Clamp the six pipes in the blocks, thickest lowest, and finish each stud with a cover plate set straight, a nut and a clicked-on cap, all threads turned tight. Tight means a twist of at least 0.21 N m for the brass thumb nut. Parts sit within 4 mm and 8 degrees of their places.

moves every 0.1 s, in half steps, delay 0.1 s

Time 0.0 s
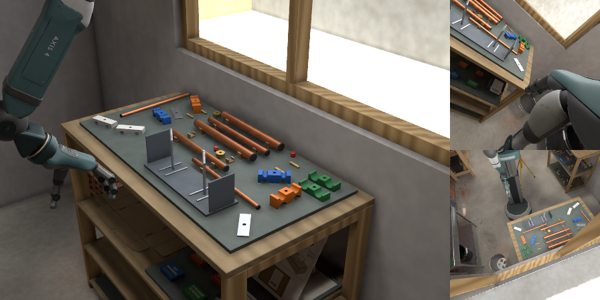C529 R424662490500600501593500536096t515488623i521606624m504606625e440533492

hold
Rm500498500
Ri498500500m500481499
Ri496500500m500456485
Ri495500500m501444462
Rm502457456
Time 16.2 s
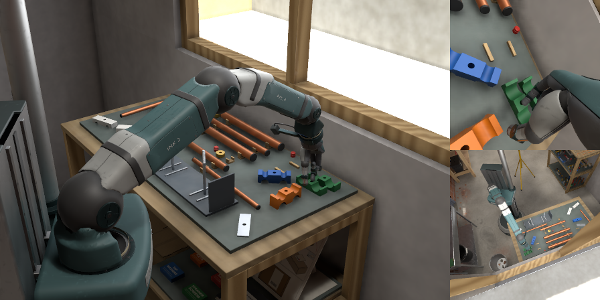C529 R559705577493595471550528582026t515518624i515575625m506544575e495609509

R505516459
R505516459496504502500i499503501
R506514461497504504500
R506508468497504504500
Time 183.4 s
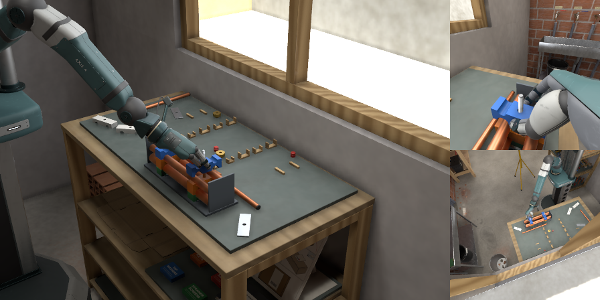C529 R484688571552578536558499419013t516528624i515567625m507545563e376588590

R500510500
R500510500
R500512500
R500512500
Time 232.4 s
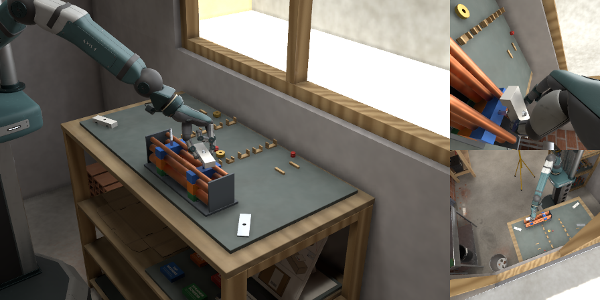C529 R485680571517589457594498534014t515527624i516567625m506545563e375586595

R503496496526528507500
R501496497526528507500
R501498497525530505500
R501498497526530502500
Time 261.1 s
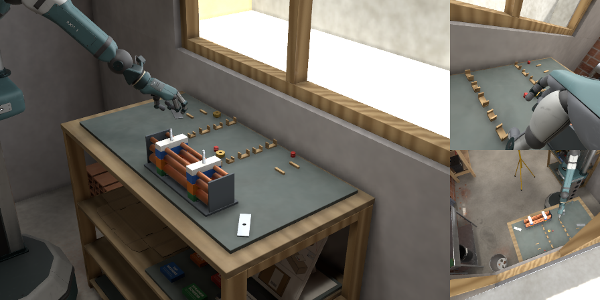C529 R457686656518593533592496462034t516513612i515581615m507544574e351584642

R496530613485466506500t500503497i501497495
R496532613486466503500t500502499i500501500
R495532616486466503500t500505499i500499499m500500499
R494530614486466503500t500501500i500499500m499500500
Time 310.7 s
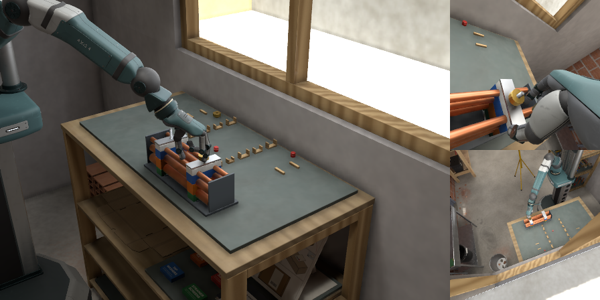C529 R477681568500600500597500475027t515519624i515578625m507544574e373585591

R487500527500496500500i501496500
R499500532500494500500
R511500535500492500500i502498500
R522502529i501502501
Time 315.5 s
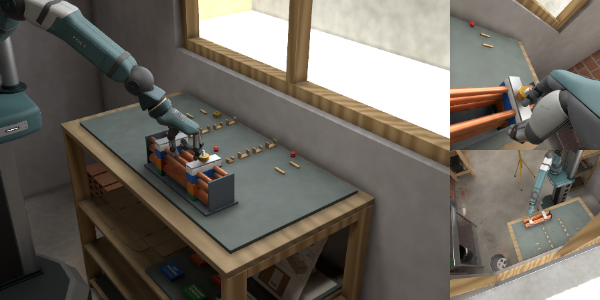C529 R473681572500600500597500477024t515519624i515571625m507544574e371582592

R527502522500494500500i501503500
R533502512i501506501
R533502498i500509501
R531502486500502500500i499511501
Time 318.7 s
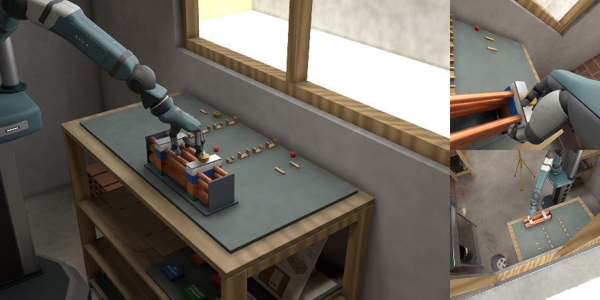C529 R474681576500600500598500478023t515519624i516571625m507544574e372582594

R514502506i499511500
R515502503500498500500i499512500
R516502501
R517502498i498512500
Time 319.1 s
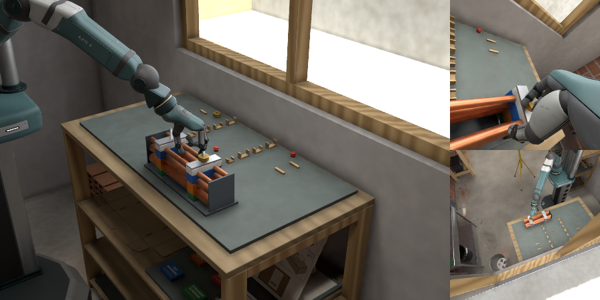C529 R477681577500600500598500480024t515519624i516573625m507544574e373584594

R515502494
R512500493i498507500
R510498493i498502500
R509498491i499499500
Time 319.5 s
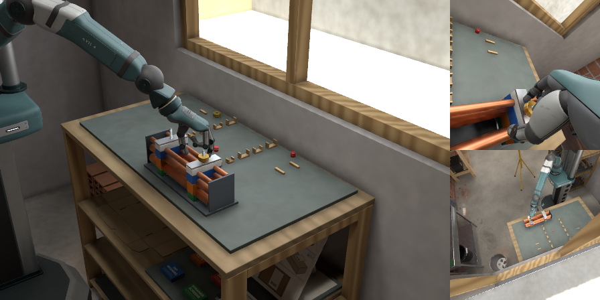C529 R479682577500600500598500480030t515519624i515584625m507544574e375586594

R509502491i500494500
R509500491i501492500
R508500489500502500500i501492500
R505500488i501494500
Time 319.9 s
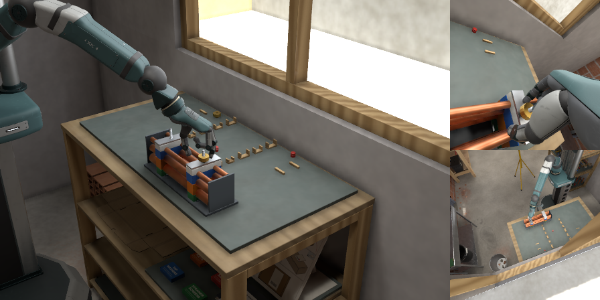C529 R482682575500600500598500479027t515519624i515579625m507544574e376587593

R502500487i500495500
R500500487500502500500
R498500483
R496500484500502500500
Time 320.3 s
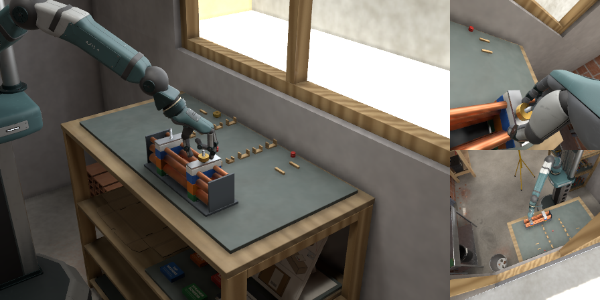C529 R482682573500600500598500478026t515519624i515576626m507544574e377588593

R493500488500502500500i500496499
R492500489i500495499
R491500487500502500500
R489500488
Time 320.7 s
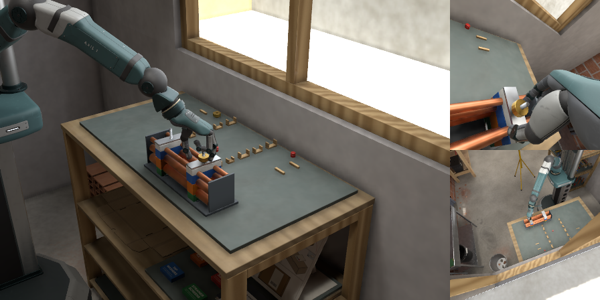C529 R482682570500600500597500477027t515519624i515577625m507544574e377588592

R489500492500502500500
R488500495i500495499
R486500496500502500500
R485500497i501494499
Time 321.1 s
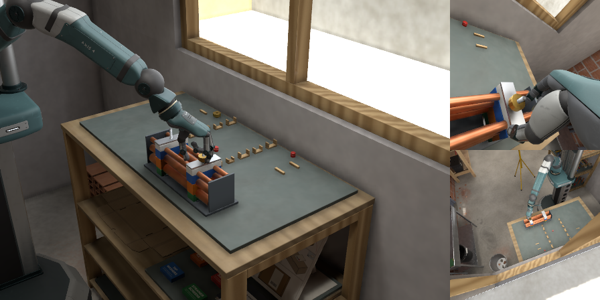C529 R480682568500600500597500476026t515519624i514575625m507544574e376587591

R487500500i501496500
R488500502
R487500505
R488500507
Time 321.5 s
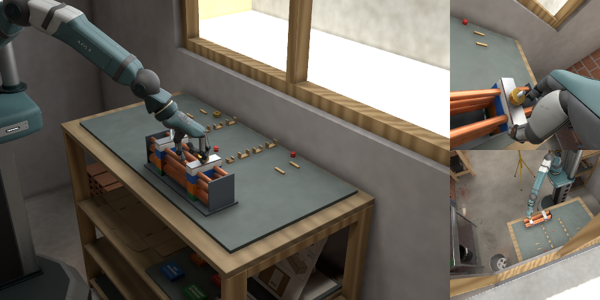C529 R477682568500600500597500475025t515519624i514574625m507544574e374586591

R489500508i501497500
R489500510i501499500
R489500510i501500500
R491500514i502500500
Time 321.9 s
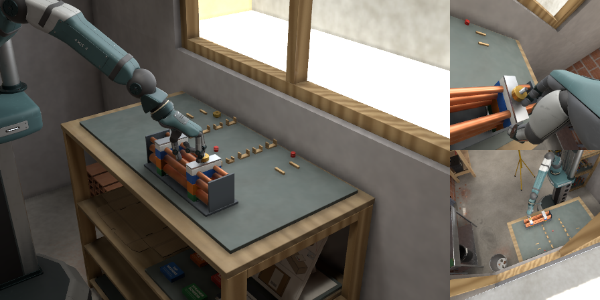C529 R475682569501600500597499475024t515519624i515573625m507544574e373584591

R494500514500498500500
R497502515i502502501
R499502516501496502500
R501502520i501503501
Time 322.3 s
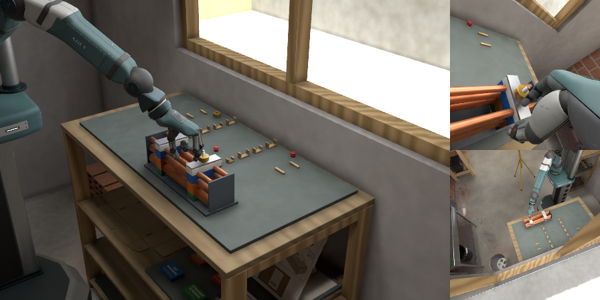C529 R473682570501600500597499475024t515519624i515572625m507544574e371582592

R502502499500500500500
Ri501504501
Ri501505500
hold
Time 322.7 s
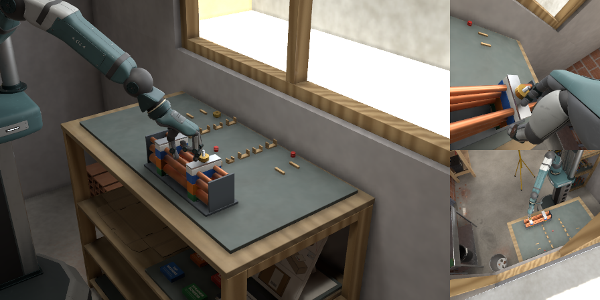C529 R473682570501600500597499475024t515519624i516572626m507544574e371582592

Ri500506500
hold
R508500498498498501500t500502500i499501500
R518500486499500503500t501506499i500495499m500500498
R530502480t501512498i500491498m500500497
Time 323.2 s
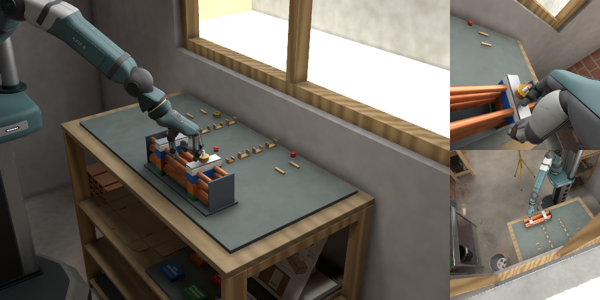C529 R473682570500600500597500476023t515519624i516571625m507544574e372582592

R545502490501498502500t500500501i499504501m499500500
R548500506500496500500t500497501i499507502
R545500521499494498500i499513502m500500502
R535502529500494500500i500509501
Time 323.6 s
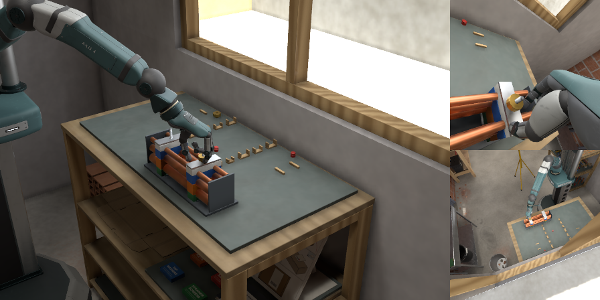C529 R482682568499600500597501477020t515522624i515571626m506544574e376588590

Rt500499500i500502500
Ri500498500
hold
R501500502
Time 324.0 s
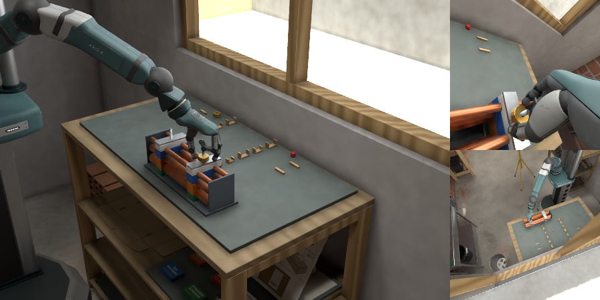C529 R485682571499600500598501479023t515521624i515575626m506544574e379591592

Rt500505500i500494500
hold
Ri500494500
Rt500499500i500494500
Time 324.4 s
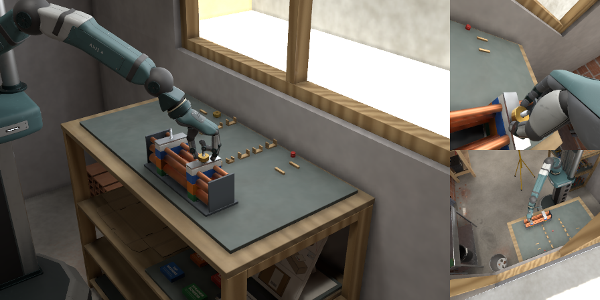C529 R485682571499600500598501479017t515524624i515569626m506544574e379591592

Ri500494500
Ri500494500
Rt500505499i500495498
Rt501511498i502490497m500500497
Rt501517496i503485494
Ri503485495m500500497
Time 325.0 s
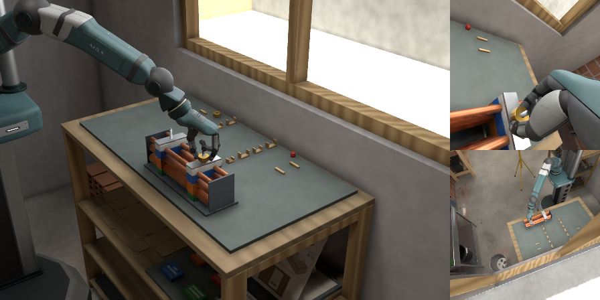C529 R485682571499600500598501479014t515525624i515564625m507544573e379591592

Ri502484495m500500497
Rt500511498i501488497m500500497
Rt500506499i500493498m500500497
Rm500500497
Rm500500497
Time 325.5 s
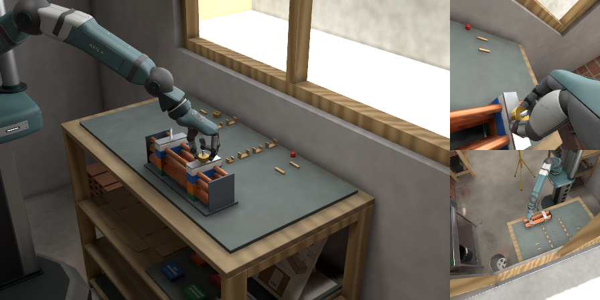C529 R485682571499600500598501479014t516525624i515564625m507544569e379591592

Rm500500497
hold
Rm500501498
hold
hold
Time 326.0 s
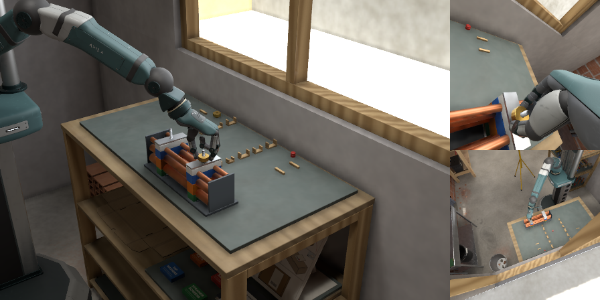C529 R485682571499600500598501479014t516525624i515565625m507545564e379591592

hold
hold
R499498498
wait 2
Rt501517496i503484495
Rt501504499i501496499m500500502
Rt500495500i500505500
Rt497495500i503505500m500500503
Rt490498500i509502500m500500503
Rt484503500i514497500
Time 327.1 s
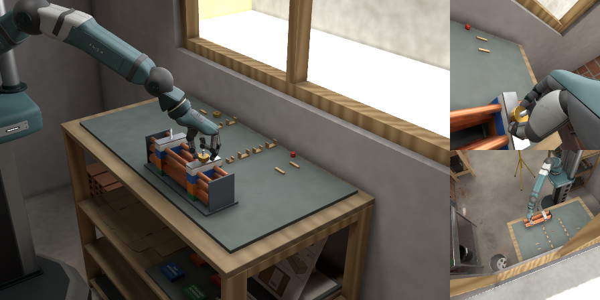C529 R485682571499600500598501479020t515522624i517568625m507545567e379591592

Rt484507500i515493500m500500502
Rt491509500i508491500
Rt501512500i499488498m500500501
Rt510516499i492484496m500500501
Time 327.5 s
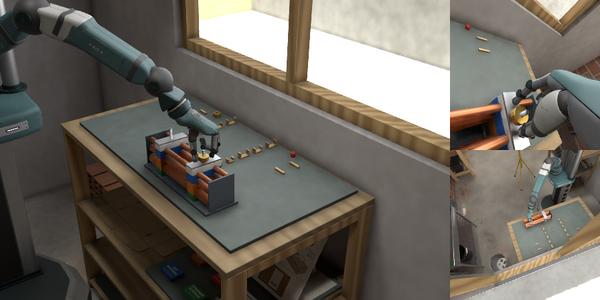C529 R485682571499600500598501479009t498528624i532561625m507545569e379591592

Rt513516498i491484495
Rt514511499i493489496m500500501
Rt514510498
Rt515511498i493489495m500500501
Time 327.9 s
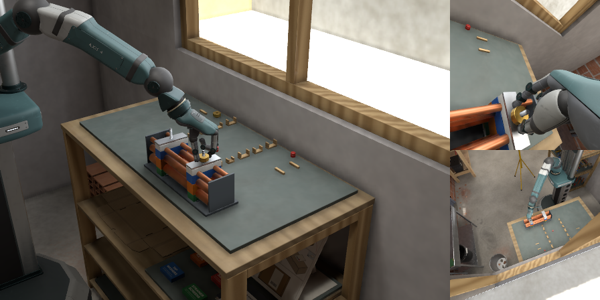C529 R485682571499600500598501479005t501530625i529557625m507545570e379591592

Rt515513496i493489494
Ri492489494
Rt514515495i493488494
Rt513516495i494487495
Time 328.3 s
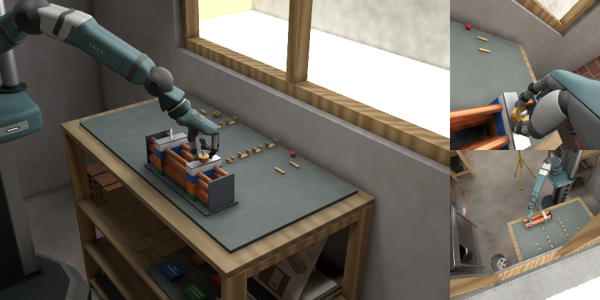C529 R485682571499600499598501479011t508527625i523561625m507545571e379591592

Ri496486495
Rt509518495
Rt502498500i497504500
Rt501495500i498507500
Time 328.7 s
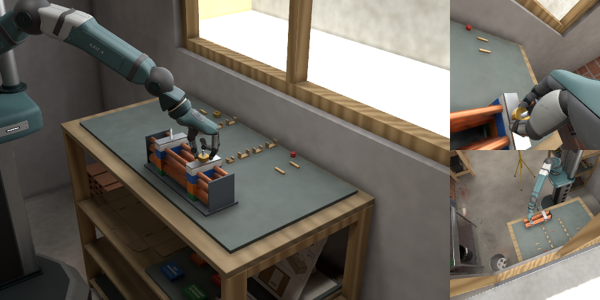C529 R485682572499600499598501479013t516526625i517563625m507545571e379591592

Rt499495500i500506500
R498500496t493497500i506503500
Rt486502500i512498500
Rt483507500i515494500
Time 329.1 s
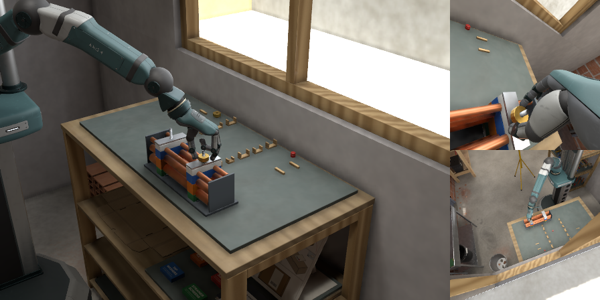C529 R485682571499600499598501479021t512521625i519569625m507545571e379591592

Rt487509500i511492500
Rt497511500i503490499
Rt508514499i495486497
Rt513516498i491483495
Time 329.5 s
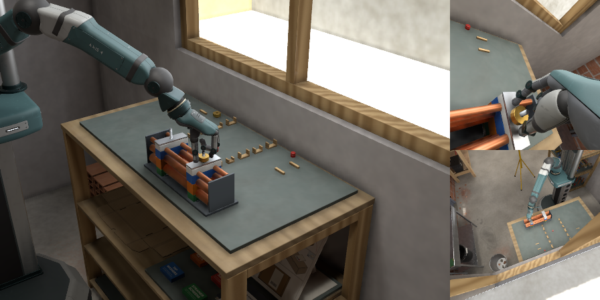C529 R485682571499600500598501479006t498530625i531559625m507545571e379591592

Rt515510499i493488496
Rt514509499
Rt515510498i493489495
Rt516511497i493489494
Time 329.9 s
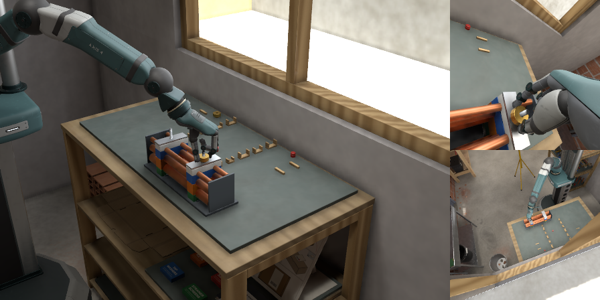C529 R485682571499600499598501479005t500531624i529557625m507545571e379591592

Rt517512497i492489494
Rt517513496i492489494
Rt517514496
Rt517516496i495487495
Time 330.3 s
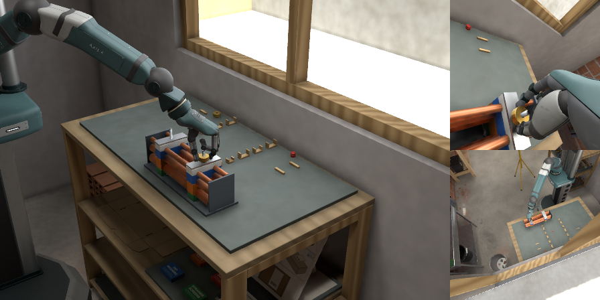C529 R485682571499600499598501479010t503528624i522561625m507545571e379591592

hold
Rt511498501i496503501
Rt511495500i497506500
Rt510495500i498507500
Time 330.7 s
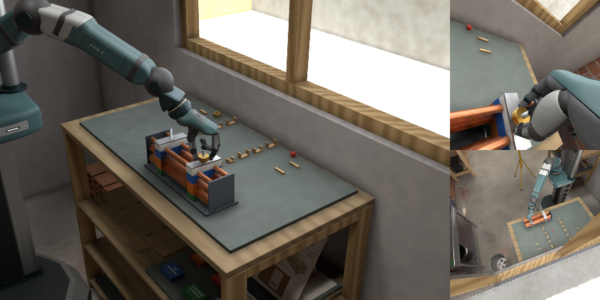C529 R485682572499600499598501479015t510524625i517564626m507545571e379591592

Rt499497500i503504500
Rt490500500i510500500
Rt485505500i515495500
Rt485508500i514492500
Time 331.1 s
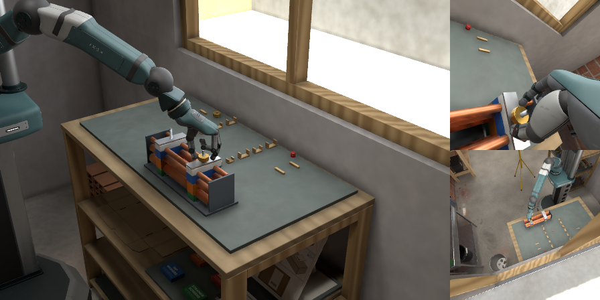C529 R485682571499600499598501479020t509521624i522568625m507545571e379591592

Rt493509500i507491499
Rt503513500i497488498
Rt511516498i491484495
Rt515511499
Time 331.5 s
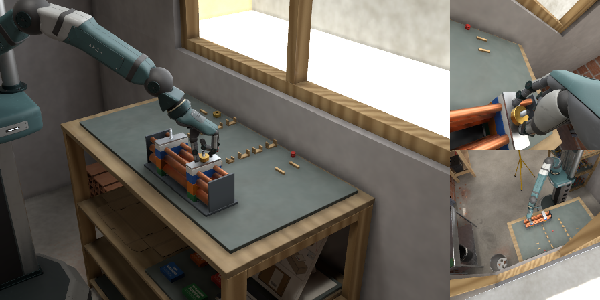C529 R485682571499600500598501479005t500531625i530558625m507545571e379591592

hold
Ri493489495
Rt514511498
Rt514512497i492488495
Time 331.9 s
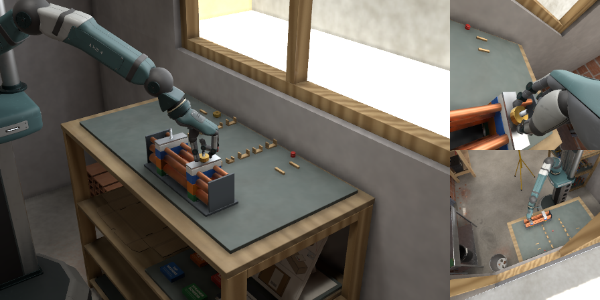C529 R485682571499600499598501479006t502530625i528558625m507545571e379591592

Rt516513496i493488495
Rt516514496i493488495
Rt516515496i494487495
Rt516516496
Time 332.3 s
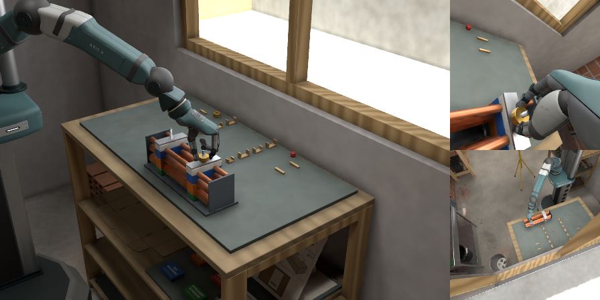C529 R485682572499600499598501479010t504527624i521561625m507545571e379591592

Rt511498501i495503500
Rt512496501i497505500
Rt511495500i498507500
Rt501496500i501504500
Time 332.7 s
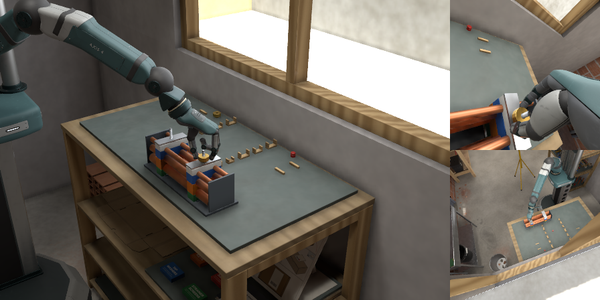C529 R485682572499600499598501479017t514523625i515566626m507545571e379591592

Rt493499500i508501500
Rt486503500i514497500
Rt484508500i515493500
Rt489509500i510492500
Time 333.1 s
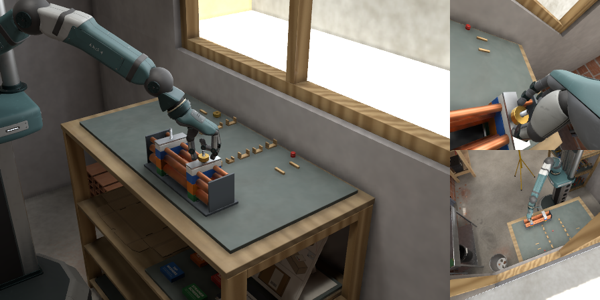C529 R485682571499600499598501479018t505522625i526567626m507545571e379591592

Rt499512499i501489498
Rt509515499i494485496
Rt513516498i491484495
Rt514510499i492488496
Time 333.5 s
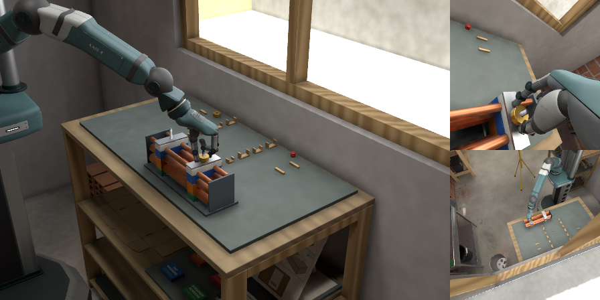C529 R485682571499600500598501479004t500532625i530557625m507545571e379591592

Rt514510498
Rt514510498
Rt515512497i493489494
Rt515513497i492489494
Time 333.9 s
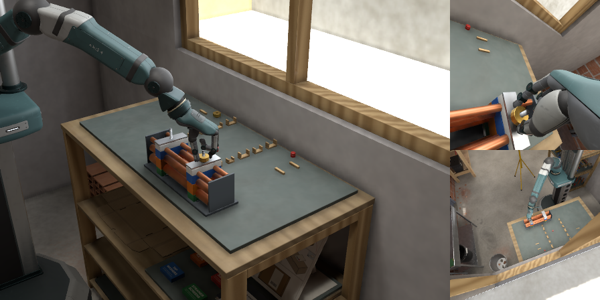C529 R485682571499600499598501479007t502530624i528558625m507545571e379591592

Rt515514496
Rt516514496i494487495
Rt517515496i496486495
hold
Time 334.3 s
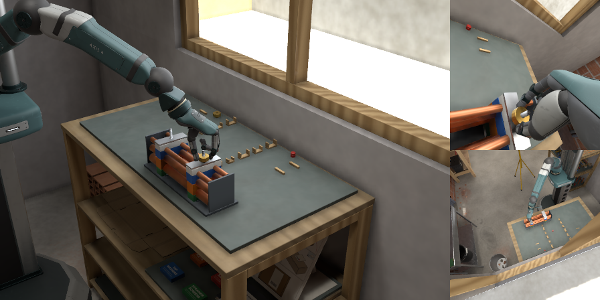C529 R485682572499600499598501479011t504527624i520561625m507545571e379591592

Rt511497501i495504500
Rt511495501i496507500
Rt509495500i498507500
Rt497497500i505503500
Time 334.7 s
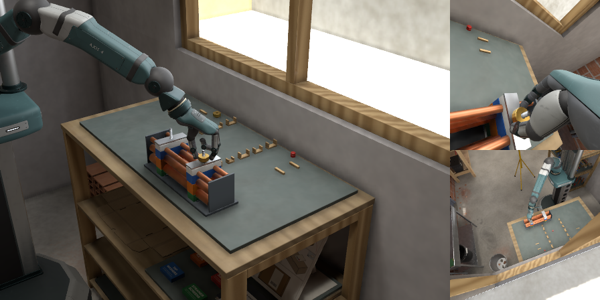C529 R485682572499600499598501479018t514523625i515567625m507545571e379591592

Rt489501500i512499500
Rt484506500i515494500
Rt486508500i513493500
Rt495510500i505491499
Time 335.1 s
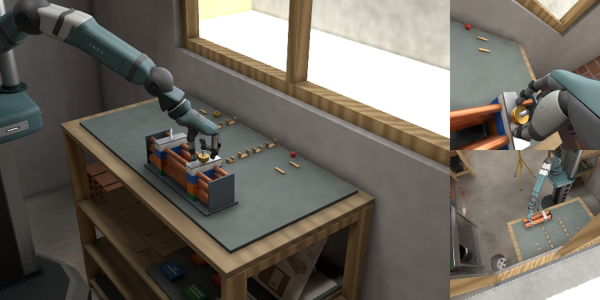C529 R485682571499600499598501479016t502524625i529566626m507545571e379591592

Rt506514499i496487497
Rt513517498i491483495
Rt514511499i492487496
Rt514510499
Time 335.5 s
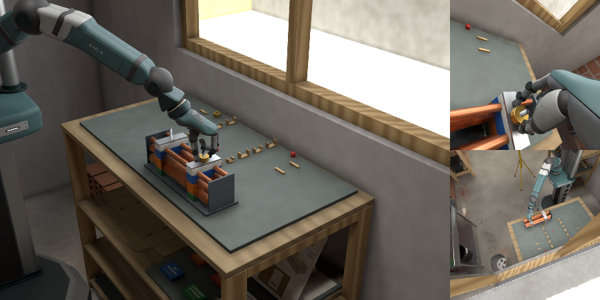C529 R485682571499600500598501479004t501532625i530557625m507545571e379591592

Rt514510498i493489495
Rt514511497i492489494
Rt515513496
Rt515514496i493488494
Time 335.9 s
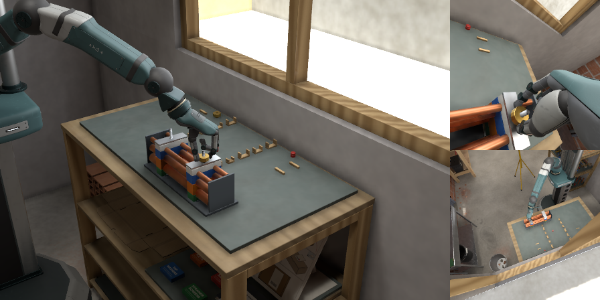C529 R485682571499600499598501479008t503529624i526559625m507545571e379591592

Rt516514496i494488495
Rt516515496
Rt516516496i496486495
Rt511498500i495503500
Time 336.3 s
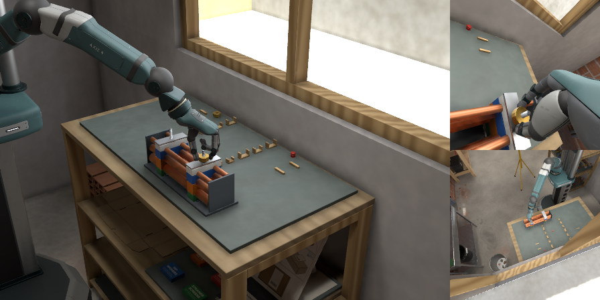C529 R485682572499600499598501479011t505527624i519561625m507545571e379591592

Rt511496500i496506500
Rt510495500i498507500
Rt500497500i503504500
Rt491499500i509501500
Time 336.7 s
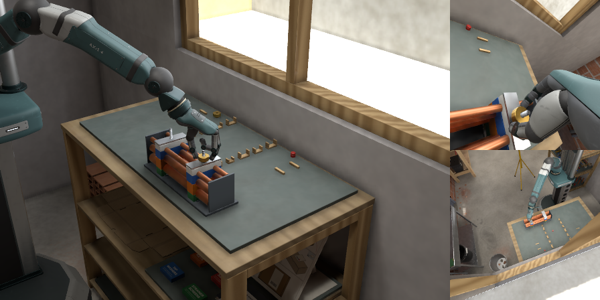C529 R485682571499600499598501479019t515522624i515568625m507545571e379591592

Rt485504500i514496500
Rt484508500i514492500
Rt491509501i508491500
Rt502512500i500489498
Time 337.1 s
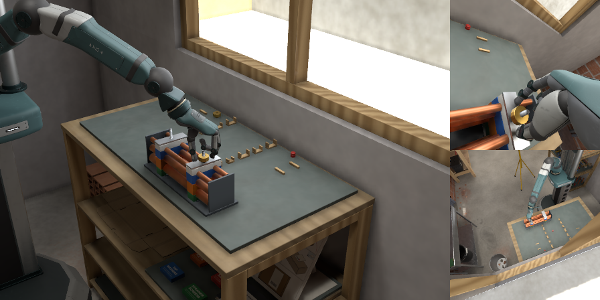C529 R485682571499600500598501479014t499526624i531564625m507545571e379591592

Rt511516499i493485496
Rt513516498i491484495
Rt514510499i493488496
Rt514510498i493489495
